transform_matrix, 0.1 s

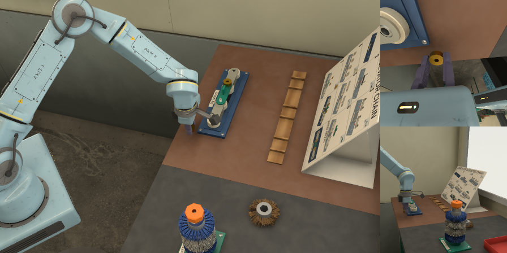R 580 -25 46, 0 0 -100, -70 -72 0, 26. Base. Camera 245 -832 1056, 26 61 -75, 87 -49 -10
matrix: 0.718 -0.696 0.002 0.580 -0.696 -0.718 0.004 -0.025 -0.002 -0.004 -1.000 0.046; gripper: 0.026
base: 0.000 0.000 0.000

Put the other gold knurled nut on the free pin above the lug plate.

matrix: 0.896 -0.445 0.001 0.609 -0.445 -0.896 0.004 -0.018 -0.001 -0.004 -1.000 0.075; gripper: 0.000
